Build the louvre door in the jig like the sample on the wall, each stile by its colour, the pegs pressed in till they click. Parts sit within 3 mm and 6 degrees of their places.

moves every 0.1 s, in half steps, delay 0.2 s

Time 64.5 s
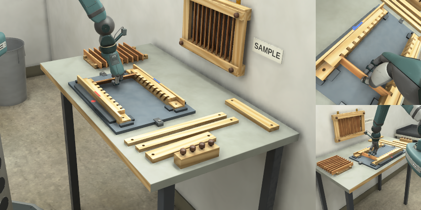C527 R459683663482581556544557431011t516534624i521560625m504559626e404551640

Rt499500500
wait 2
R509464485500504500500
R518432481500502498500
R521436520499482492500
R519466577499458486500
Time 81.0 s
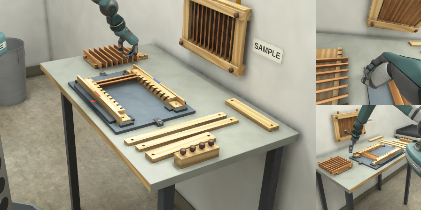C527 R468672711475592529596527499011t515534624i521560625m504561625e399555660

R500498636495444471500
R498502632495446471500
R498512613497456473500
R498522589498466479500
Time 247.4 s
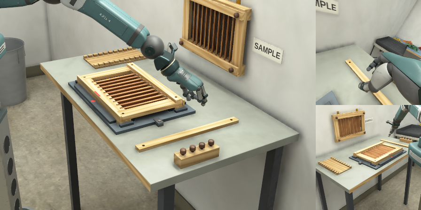C527 R534668582525592530576501436026t515518625i515576625m506544574e421580599

R500500498 B542498451
B531498465
R500500500 B519499479
R500500500
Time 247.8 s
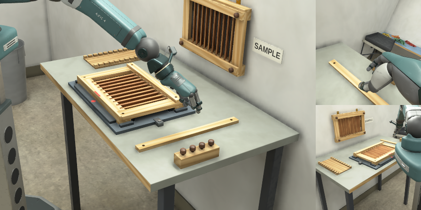C527 R530668572529592526565501424026t515518625i515576625m506544574e421580606

R500500500
hold
R500500500
hold
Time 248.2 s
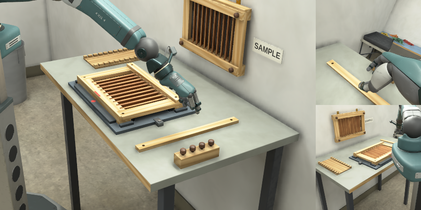C527 R530668571529592525564501423026t515518625i515576625m506544574e421580609

hold
hold
hold
hold
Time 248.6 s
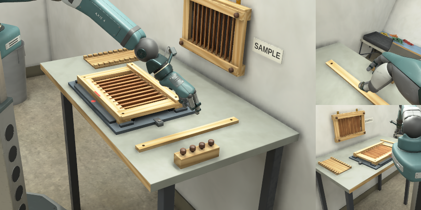C527 R530668571530592525564501423026t515518625i515576625m506544574e421580609

R498534500
R498568498
R498576498500500498500
R500554498
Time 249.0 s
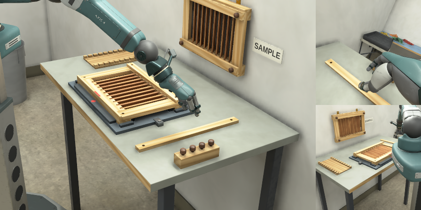C527 R529674570529592525563501423026t515518625i515576625m506544574e422584608

R498538500
R498528500
R500516500
R500506500
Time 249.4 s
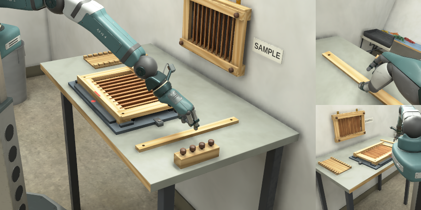C527 R529683570530592525563500423026t515518625i515576625m506544574e423591607

R500498500500500498500
hold
hold
R500500500500500500500
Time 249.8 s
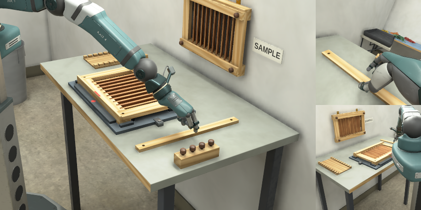C527 R529684570531592525563500422026t515518625i515576625m506544574e423592607

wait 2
R500510500
R500520500
R500528502
R500526502
R500516502
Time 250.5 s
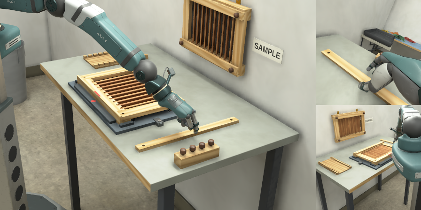C527 R529686570531592525563500422026t515518625i515576625m506544574e423593607

hold
hold
Rt500506500i500495500
hold
Rt500506500i500495500
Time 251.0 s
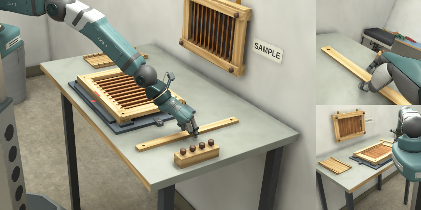C527 R529690571531592525563500422026t515518625i515576625m506544574e423596607

Rt500505500i500495500
Rt500505500i500495500
Rt500505500i500495500
Rt500502499i500498499
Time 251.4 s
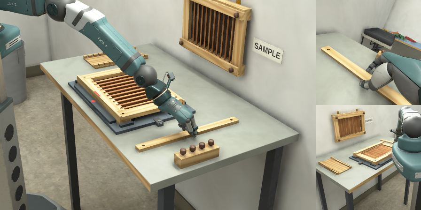C527 R529690571531592525563500422017t515525625i515570626m506544574e423596607

Rt500505498i500494498m500500499
Rt501509497i501491497m500500497
Rt501511498i501490498
Rt501510498m500500497
